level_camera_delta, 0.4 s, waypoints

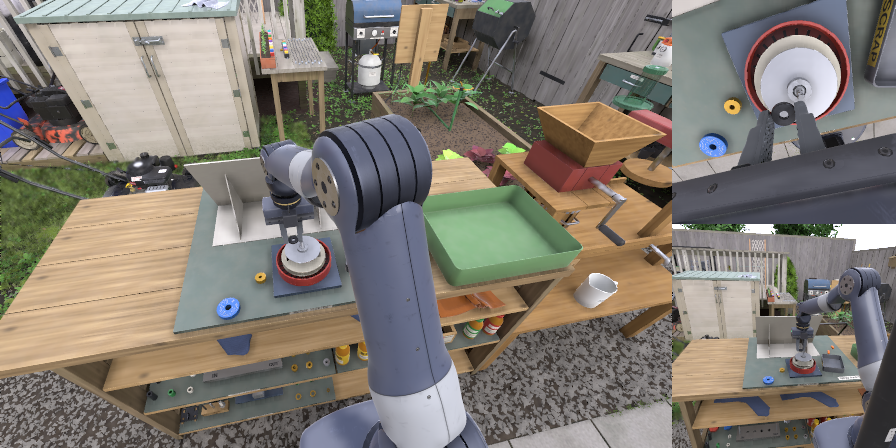R -108 542 509, 0 100 0, 98 0 21, 25. Base. Camera 690, 0 70 72, 100 0 0

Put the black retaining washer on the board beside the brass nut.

R396563442500500500475 B500500500
